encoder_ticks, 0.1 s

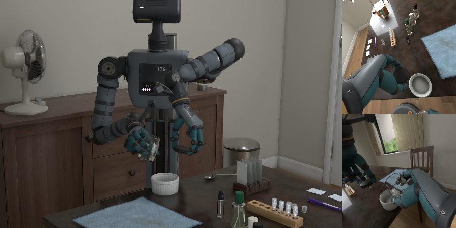R joints 7 12 -41 122 -27 -52 90, 462 36 112, 54 66 -53, 84 -43 33, 41, tips 17 17 124, 24 72 125, 6 75 125, -10 44 56, -22 42 51. L joints 119 27 -125 96 85 -77 130, 511 148 144, 7 -21 -97, -47 -87 16, 50, tips 15 -13 124, 24 -78 126, 7 -79 125, -10 -43 56, -22 -42 51. Torso joints 646. Camera 2169 300 641, -97 -11 -23, -12 99 1
2127,2179,1578,3437,1745,1455,3077,41,17,17,124,24,72,125,6,75,125,-10,44,56,-22,42,51,3399,2360,626,3141,3019,1173,3527,50,15,-13,124,24,-78,126,7,-79,125,-10,-43,56,-22,-42,51,646

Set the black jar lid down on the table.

2127,2179,1578,3437,1744,1455,3077,26,15,52,113,23,57,121,6,60,119,-10,43,56,-21,41,51,3334,2456,625,3150,2839,1287,3291,34,19,-53,113,22,-59,122,6,-61,120,-10,-43,56,-21,-41,52,646
